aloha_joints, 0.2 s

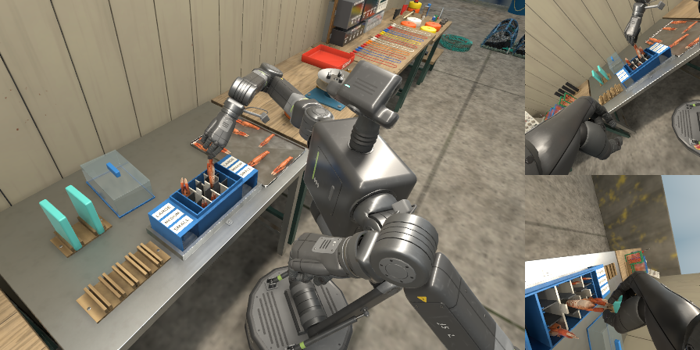R joints 96 80 -71 138 88 -65 -13, 366 -235 1106, 43 -19 -88, 41 91 0, 4, tips 16 32 124, 16 59 125, 7 44 66, -10 42 59, -22 41 53. L joints -3 96 55 120 129 -91 -3, 260 302 1236, 0 0 -100, -65 76 0, 9, tips 15 -30 124, 16 -65 126, 6 -43 74, -10 -40 66, -21 -40 59. Torso joints 310. Base. Camera 460 552 1753, -24 -69 -68, -96 26 7
[-0.049, 1.670, 0.957, 2.099, 2.249, -1.585, -0.046, 0.10, 0.015, -0.030, 0.124, 0.016, -0.065, 0.126, 0.006, -0.043, 0.074, -0.010, -0.040, 0.066, -0.021, -0.040, 0.059, 1.674, 1.392, -1.233, 2.406, 1.534, -1.131, -0.223, 0.05, 0.016, 0.032, 0.124, 0.016, 0.059, 0.125, 0.007, 0.044, 0.066, -0.010, 0.042, 0.059, -0.022, 0.041, 0.053, 0.310, 0.000, 0.000, 0.000]

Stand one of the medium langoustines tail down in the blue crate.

[-0.049, 1.670, 0.957, 2.099, 2.248, -1.585, -0.047, 0.10, 0.015, -0.030, 0.124, 0.016, -0.065, 0.126, 0.006, -0.043, 0.074, -0.010, -0.041, 0.066, -0.021, -0.039, 0.058, 1.562, 1.431, -1.296, 2.450, 1.392, -1.020, -0.209, 0.00, 0.017, 0.038, 0.122, 0.017, 0.053, 0.124, 0.007, 0.044, 0.066, -0.010, 0.042, 0.060, -0.021, 0.041, 0.053, 0.310, 0.000, 0.000, 0.000]
